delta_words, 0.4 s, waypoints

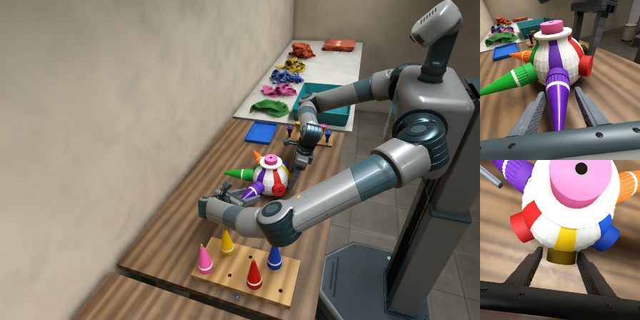R 184 863 1013, -24 97 6, 24 0 97, 71. L -2 860 926, 59 43 69, 76 0 -65, 62. Base. Camera 930, -3 59 81, 100 5 0

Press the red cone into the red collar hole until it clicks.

R right 10 up 55 away 15 ccw 9 L left 13 up 65 near 39 tipnear 7 ccw 1 tipleft 6 B500500500
